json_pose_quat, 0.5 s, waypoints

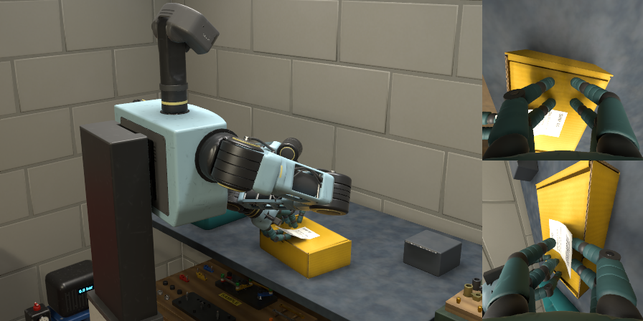R 415 33 960, 79 -2 -62, -62 2 -79, 19, tips 18 -17 131, 19 18 131, -19 18 131, -19 -18 131. L 492 113 941, 3 0 -100, 98 18 3, 22, tips 19 19 131, 19 -19 131, -19 -18 131, -19 20 131. Base. Camera -580 -1222 1669, 53 79 -30, 83 -56 -1
{"right": {"position": [0.415, 0.033, 0.960], "rotation": [0.305, -0.625, 0.646, -0.313], "gripper": 0.019, "thumb": [0.018, -0.017, 0.131], "index": [0.019, 0.018, 0.131], "middle": [-0.019, 0.018, 0.131], "ring": [-0.019, -0.018, 0.131]}, "left": {"position": [0.492, 0.113, 0.941], "rotation": [0.011, 0.640, 0.768, 0.008], "gripper": 0.022, "thumb": [0.019, 0.019, 0.131], "index": [0.019, -0.019, 0.131], "middle": [-0.019, -0.018, 0.131], "ring": [-0.019, 0.020, 0.131]}, "base": [0.000, 0.000, 0.000]}

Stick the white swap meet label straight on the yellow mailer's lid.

{"right": {"position": [0.407, 0.034, 0.956], "rotation": [0.336, -0.609, 0.631, -0.343], "gripper": 0.000, "thumb": [0.018, -0.006, 0.131], "index": [0.019, 0.009, 0.131], "middle": [-0.019, 0.009, 0.131], "ring": [-0.019, -0.007, 0.131]}, "left": {"position": [0.491, 0.113, 0.938], "rotation": [0.009, 0.640, 0.769, 0.007], "gripper": 0.021, "middle": [-0.019, -0.019, 0.131], "ring": [-0.019, 0.019, 0.132]}}
